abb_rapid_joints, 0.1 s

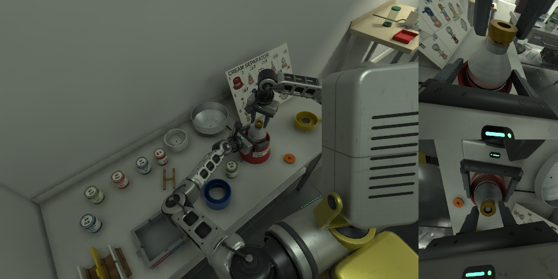R joints 96 29 -84 84 -86 99 -64, 497 -125 205, 1 0 -100, 87 49 1, 44. L joints 65 21 -82 83 -62 24 -55, 497 -124 120, 15 -93 -33, -99 -16 0, 106. Torso joints 384. Base. Camera 22 306 873, 58 -24 -78, -45 -89 -6
T_ROB_R: MoveAbsJ [96.0,29.0,-84.4,84.1,-86.1,98.6,-64.0], vmax, fine, tool0;
T_ROB_R: g_MoveTo 44.3;
T_ROB_L: MoveAbsJ [64.6,21.0,-81.7,82.5,-62.0,24.5,-55.5], vmax, fine, tool0;
T_ROB_L: g_MoveTo 105.7;
Set_torso [383.7];
Set_base [0.0,0.0,0.0];

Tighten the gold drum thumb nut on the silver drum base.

T_ROB_R: MoveAbsJ [95.6,28.7,-83.8,83.6,-86.5,99.3,-88.2], vmax, fine, tool0;
